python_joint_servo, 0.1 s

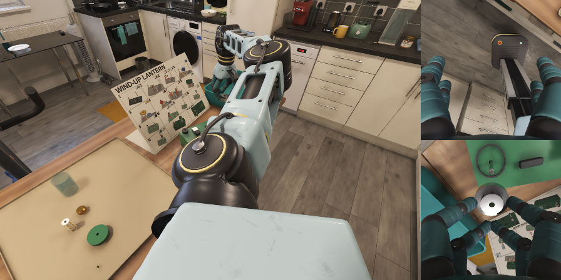R joints 68 115 -86 50 -72 80 83, 97 -800 199, 4 -7 -100, 86 51 0, 35, tips 19 -24 131, 19 27 131, -19 6 130, -19 -5 130. L joints 125 68 -94 129 -61 104 -26, 328 226 344, 0 0 -100, 0 -100 0, 112, tips 19 66 131, 19 -66 131, -19 -66 131, -19 66 131. Torso joints 798. Base. Head -83 44. Camera 61 -83 622, 9 -71 -69, -99 -12 0
right.servo_j([1.185, 2.007, -1.492, 0.867, -1.260, 1.390, 1.455])
right.gripper.move(0.035)
right.move_thumb(0.019, -0.024, 0.131)
right.move_index(0.019, 0.027, 0.131)
right.move_middle(-0.019, 0.006, 0.130)
right.move_ring(-0.019, -0.005, 0.130)
left.servo_j([2.184, 1.185, -1.635, 2.246, -1.066, 1.811, -0.454])
left.gripper.move(0.112)
left.move_thumb(0.019, 0.066, 0.131)
left.move_index(0.019, -0.066, 0.131)
left.move_middle(-0.019, -0.066, 0.131)
left.move_ring(-0.019, 0.066, 0.131)
torso.move(0.798)
base.move(0.000, 0.000, 0.000)
head.move(-1.450, 0.767)

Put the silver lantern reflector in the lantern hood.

right.servo_j([1.189, 2.031, -1.501, 0.905, -1.259, 1.382, 1.467])
right.gripper.move(0.020)
right.move_thumb(0.019, -0.015, 0.128)
right.move_index(0.019, 0.009, 0.126)
right.move_middle(-0.019, -0.008, 0.123)
right.move_ring(-0.019, 0.009, 0.123)
head.move(-1.448, 0.766)
